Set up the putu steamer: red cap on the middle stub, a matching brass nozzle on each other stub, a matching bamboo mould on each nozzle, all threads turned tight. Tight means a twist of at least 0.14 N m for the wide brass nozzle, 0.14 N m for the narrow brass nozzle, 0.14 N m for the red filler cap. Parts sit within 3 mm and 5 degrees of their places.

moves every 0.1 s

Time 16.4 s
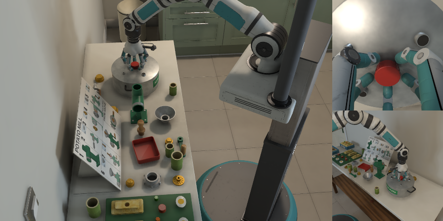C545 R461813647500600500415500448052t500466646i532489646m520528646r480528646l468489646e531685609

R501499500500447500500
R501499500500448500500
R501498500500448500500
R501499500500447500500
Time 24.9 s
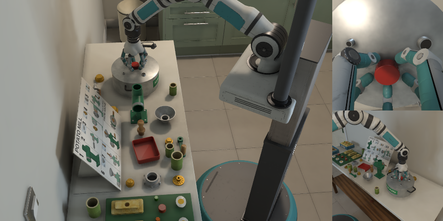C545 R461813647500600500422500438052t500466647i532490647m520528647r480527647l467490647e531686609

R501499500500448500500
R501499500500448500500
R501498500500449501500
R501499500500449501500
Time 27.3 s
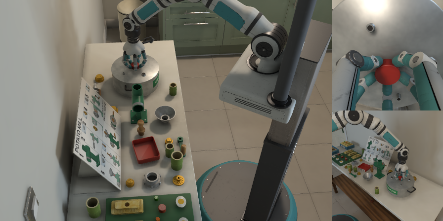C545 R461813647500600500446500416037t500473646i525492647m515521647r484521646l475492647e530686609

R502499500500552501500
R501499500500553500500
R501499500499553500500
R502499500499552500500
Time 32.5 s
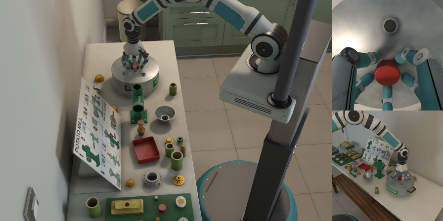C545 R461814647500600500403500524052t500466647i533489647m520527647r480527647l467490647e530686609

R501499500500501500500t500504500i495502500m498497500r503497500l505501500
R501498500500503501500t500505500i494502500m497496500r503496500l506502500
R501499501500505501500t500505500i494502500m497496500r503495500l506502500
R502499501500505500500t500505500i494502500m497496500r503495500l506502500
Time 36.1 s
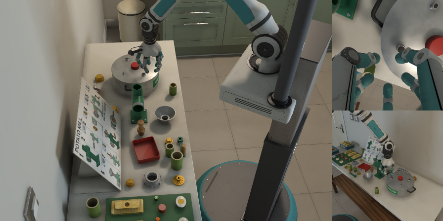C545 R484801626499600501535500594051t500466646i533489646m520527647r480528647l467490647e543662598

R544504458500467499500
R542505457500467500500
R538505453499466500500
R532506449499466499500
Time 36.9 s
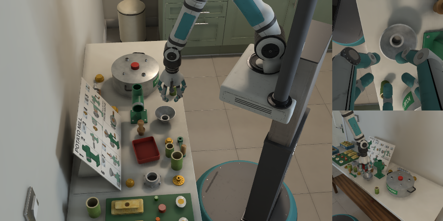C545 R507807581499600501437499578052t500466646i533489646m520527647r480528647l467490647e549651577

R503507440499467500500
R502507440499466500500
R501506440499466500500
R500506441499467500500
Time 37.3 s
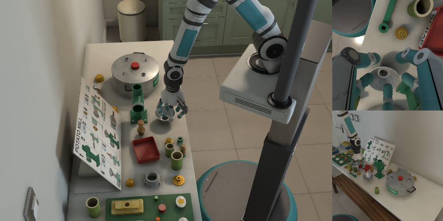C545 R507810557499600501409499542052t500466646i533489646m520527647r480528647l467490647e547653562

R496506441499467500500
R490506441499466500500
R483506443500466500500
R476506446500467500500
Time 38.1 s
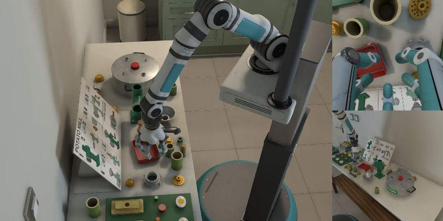C545 R485816508500600501421501439052t500466646i533489646m520527647r480528647l467490647e539668537

R459506458499466501500
R459508459500466501500
R462516462500467500500
R468524468499470500500
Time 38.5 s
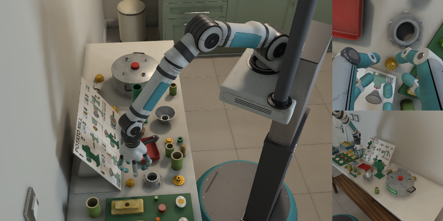C545 R468822491501600501460501408052t500466646i533489646m520527647r480528647l467490647e532685529

R480528480499479501500
R491525491499489501500
R498514498
hold
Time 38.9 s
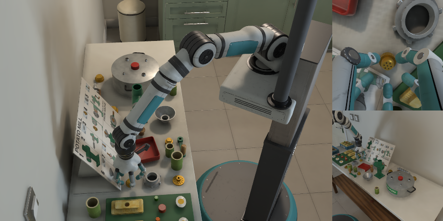C545 R463831487501600500475500403052t500466646i533489646m520527647r480528647l467490647e528699526

hold
R501499501500500501500
hold
hold
hold
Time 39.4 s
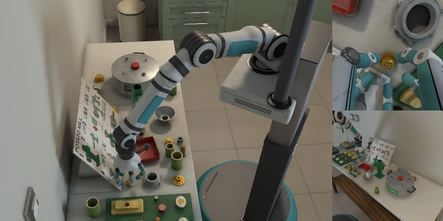C545 R463831487500600500475500403052t500466646i533489646m520527647r480528647l467490647e528698526

hold
R502499500t500503500i497501500m498497500r502497500l504501500
R502500500t500504500i495501500m497496500r503495500l505501500
R502504501t500504500m497496500l505501500
R502507501t500504500i495502500m497496500r503495500l505502500
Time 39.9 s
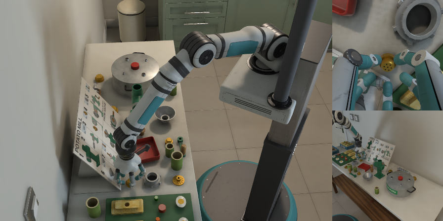C545 R464832487500600500475500403043t500470646i529490647m517524647r483524647l472491647e528699526

R502510501t500501500i499501500m499499500r501499500l501501500
R501510500t500504499i495502498m496495498r504495498l506502498
R501508500t500501500i499500500m499499500r501499500l502500500
R501504500i498500499m499498499r501498499l502501499
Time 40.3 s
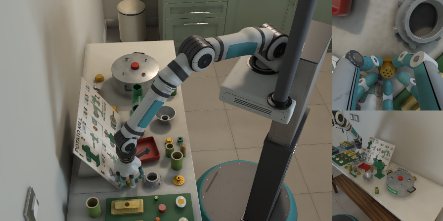C545 R463836487500600500474500403035t500473646i525492646m515521646r485520646l476492646e527703525

Rt500503499i494502498m497495498r504495498l506502498
R502500501t500499500i501500500m500501500r499500500l499500500
Rt500502499i497501499m498498499r502497499l503501499
Rt500499501i502499502m502503502r498503502l497499502
Rt500501500i499500500m499499500r501499500l501500500
Rt500504499i495502498m497495498r503496498l506502498
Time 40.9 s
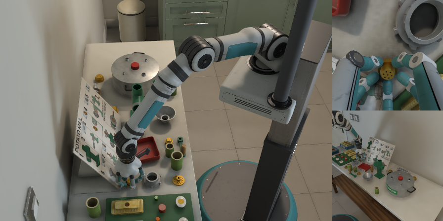C545 R464837487500600500474500403034t500474646i524492646m514520646r486519646l477493646e527703525

Rt500500501i501500501m501501501r499502501l498499501
Rt500499501r498503501
hold
Rl498499500
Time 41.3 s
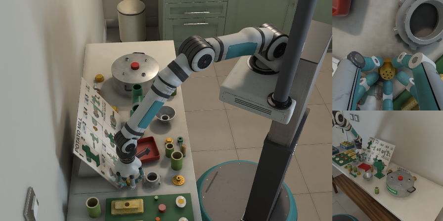C545 R464837487500600500474500403035t500474647i524492647m515520647r485520646l476492647e527703525

Rl499500500
hold
Rt500504500i496501500m498497500r502497500l504501500
Rt500505500i495502500m497496500r503496500l505502500
Rt500505500i495502500m497495500
Rt500505500i494502500m496495500r503496500l505502500
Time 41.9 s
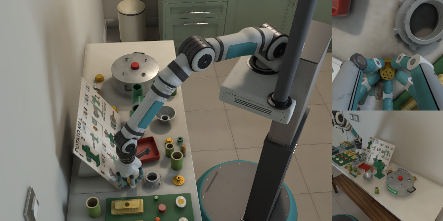C545 R464837487500600500474500403029t500478647i521493647m513518647r487518647l479493647e527703525

Rt500505500i499500500m496495500r503496500l505502500
Rt500506500i500500499m499499499r503496500l506501500
Rt500500499r500499500l507502499
Rt500503498i497501499m497496498r502497498l504501498
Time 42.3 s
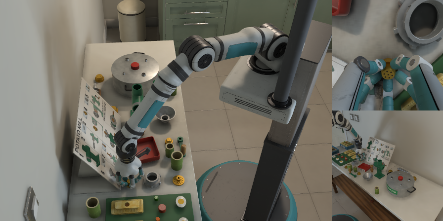C545 R463837487500600500474500403023t500481647i520494647m512517647r489516647l482495648e527703525

Rt500506497i492502497m494491496r504493496l507502496
Rt500510496i487504495m491487494r507490494l511503494
Rt500511495i486505493m490486492r508489493l513504493
Rm491487492
R502494501
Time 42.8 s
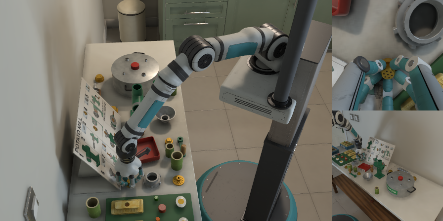C545 R464836487500600500475500403021t500482647i519494647m511516648r490515647l483494647e527703525

R502481501
R503464505500499500500t500509496i488504494m492488494r507491495l511504494
R506451513500497500500t500508496i490504494m493489494r506492495l510504494
R510451527500495500500t500509496i488504494m492488493r507491494l511504494
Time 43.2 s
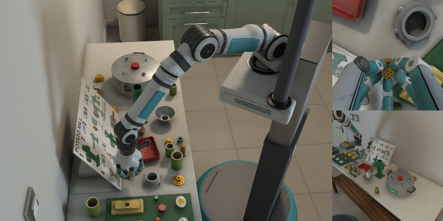C545 R465823489500600500476500403021t500482647i519494647m511516648r490515647l483495647e530691528

R515459541500494500500t500509495i487504493m492487492r508489493l512505493
R519470550500493500500t500510495l513505493
R521479555500493500500
R522485558501494499500i486505492
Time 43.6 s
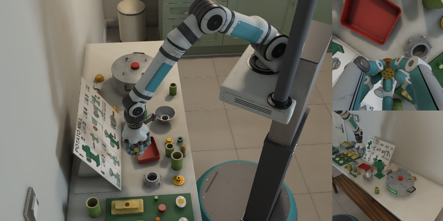C545 R472810510499600499486499401021t500482647i519494647m511516648r490515647l483495647e535671539

R522487559501494499500
R521488558500494500500
R521488558500494500500
R521487559501493500500
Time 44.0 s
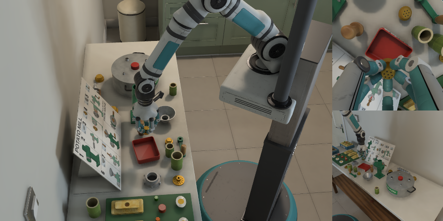C545 R481805535499600499495499400021t500482647i518494647m511516648r490515647l483495647e540660553

R521487559501493500500
R521487558501494500500
R520487558501494499500
R519487559501494499500
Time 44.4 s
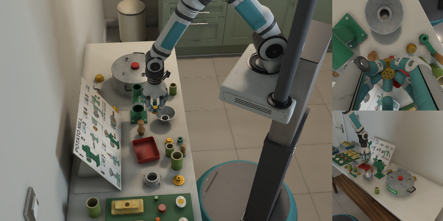C545 R489800558499600499504499400021t500482647i518494647m511516648r490515647l483495647e547652566

R517488560501494500500
R513487560501494500500
R506487561501493500500
R497487561501493500500m492486492l512506493
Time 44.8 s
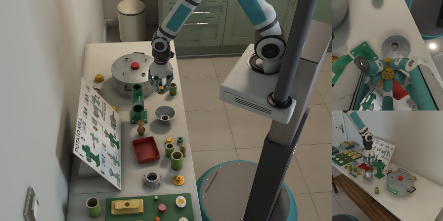C545 R495795584500600500513500401021t500482647i518494647m511516648r490515647l483495647e553648578

R488487561500494500500
R481488559500494500500
R475489556501494500500
R471491554501494500500
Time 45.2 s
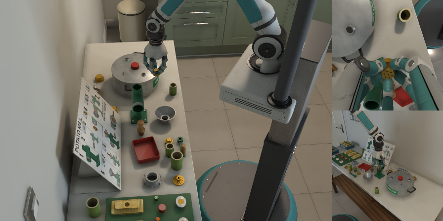C545 R489790610500600499523499403021t500482647i518494647m511516648r490515647l483495647e552651589

R471494552501494500500
R476501544501495500500
R483509531501496500500
R491510517501497501500
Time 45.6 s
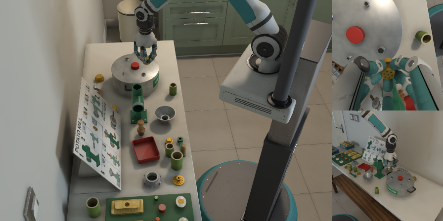C545 R476791631501600500532499405021t500482647i518494647m511516648r490515647l483495647e545660598

R498505506t500509495i485506491
hold
hold
hold
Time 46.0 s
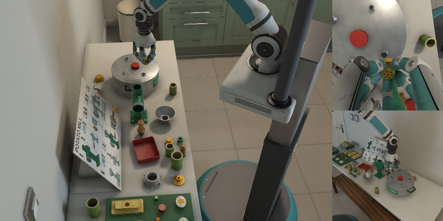C545 R476792633500600500533500406021t500482647i518494647m511516648r490515647l483495647e544661599

B502497503
B507489512
B515478525
B523467538
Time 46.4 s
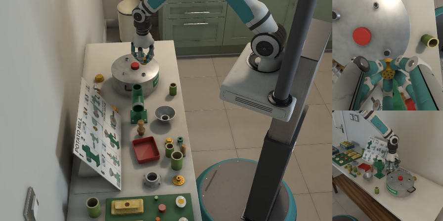C545 R473792632500600501536501407021t500482647i518494647m511516648r490515647l483495647e542661602

B530458547
B533453553
B535451555
Rt500508496l511507493 B534453554
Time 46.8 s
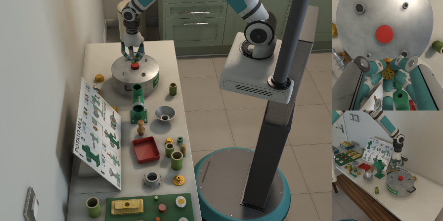C545 R460792635500600500550500414021t500482647i518494647m511516648r490515647l483495647e533661614

B531457549
B525464542
R502498499500500500500 B518474531
B511485518
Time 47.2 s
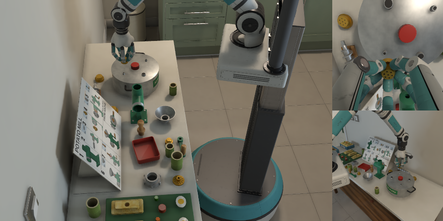C545 R450792634500600500560500420021t500482647i518494647m511516648r490515647l483495647e525661623

hold
hold
hold
hold
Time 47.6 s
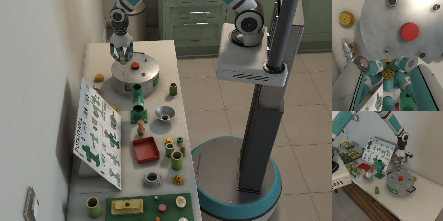C545 R449792633500600500562500421021t500482647i518494647m511516648r490515647l483495647e524661623

hold
hold
hold
hold
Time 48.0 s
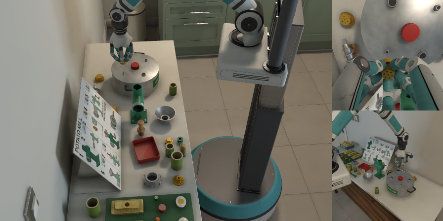C545 R448792633500600500562500421021t500482647i518494647m511516648r490515647l483495647e524661623

R501498501500485500500
R500498501500469500500
R500497501500464500500
R500497501500466500500
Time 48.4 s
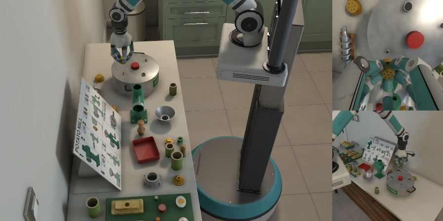C545 R448792633500600500586500448021t500482647i518494647m511516648r490515647l483495647e524661623

R500498501500479500500
R501499501500493500500t500507497i485507490m492485491r509489492l510507494
hold
hold
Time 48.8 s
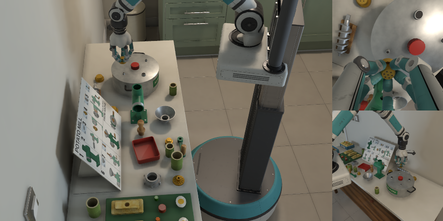C545 R448792634500600500594500466021t500482647i518494647m511516648r490515647l483495647e524661623

R501505501
R501513501
R501522501
R501527501
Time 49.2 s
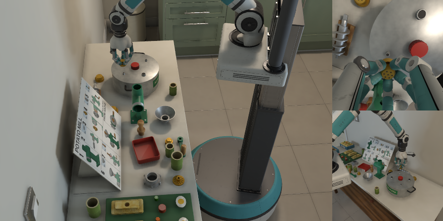C545 R448796634500600500594500465021t500482647i518494647m511515648r490515647l483495647e521664624

R502527501
R501521501
R501514501
R502510501
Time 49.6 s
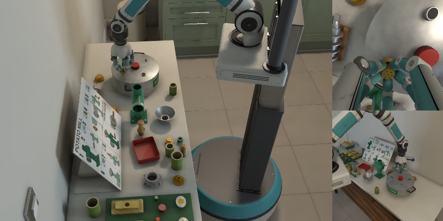C545 R448807634500600500594500465021t500482647i518494647m511515648r490515647l483495647e517670624

R502506501500503501500
R501504500500506500500
R501503500500512500500
R501503501500520500500
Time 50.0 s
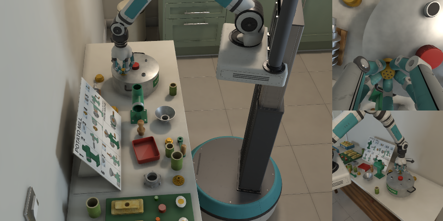C545 R448810634500600500591500459021t500482647i518494647m511515648r490515647l482495647e516671624

R501502501500534501500
R501502502500546501500
R502502502500552500500
R502502502500553500500t500511494i487504493m491487492r508489493l514504492
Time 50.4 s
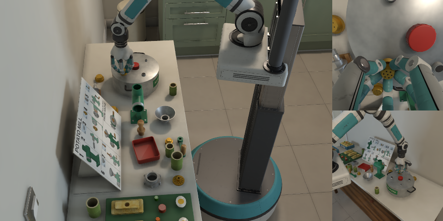C545 R448810634500600500548500412021t500482647i518494647m511515648r490515647l482495647e516672625

R502502501500553500500
R502502501500553501500
R502502501500553500500
R502501501500553500500
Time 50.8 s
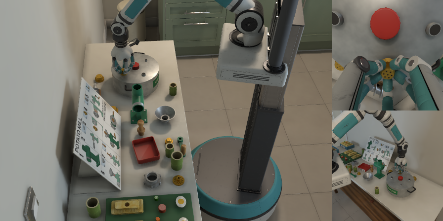C545 R448810634500600500471500404021t500482647i518494647m511515648r489515647l482495647e516672625

R503501501500553500500
R503501501500553500500
R503501501500553500500
R503501501501553499500
